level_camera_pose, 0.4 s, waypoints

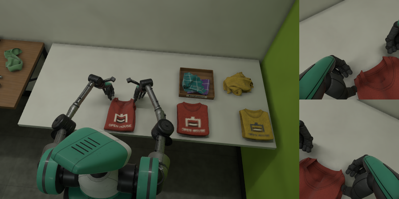R -61 1408 982, -31 89 -33, 4 36 93, 30, tips 15 25 124, 21 69 126, 4 70 125, -13 70 121, -28 72 109. L -218 1407 997, 24 90 -37, -13 -34 -93, 31, tips 15 -24 125, 21 -70 125, 4 -69 126, -12 -69 122, -28 -71 110. Base. Camera 2262, 2 82 57, 100 -2 0
R485852495469589467504536593030t500500500i500500500m500500500r500500500l500500500 L445852499524590463487466407031t500500500i500500500m500500500r500500500l500500500 B500500500

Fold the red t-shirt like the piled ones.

R489841500471595488505514599030m500501500l500501500 L442841505526595485487489402031t500501499i500499500
